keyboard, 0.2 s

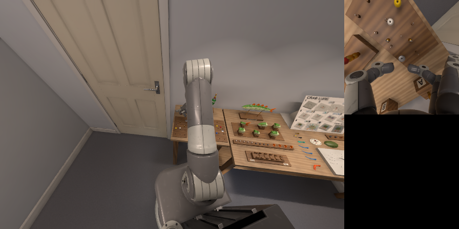R 135 820 635, -2 100 2, -58 -3 82, 31, tips 0 -30 158, 30 119 162, 0 24 160, -30 124 157. Camera 871, 0 77 64, 100 0 0

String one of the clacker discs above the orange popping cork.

> a1 f10 x1 thumb 0 5 -2 index 0 1 0 middle 0 7 3 ring 0 3 -2
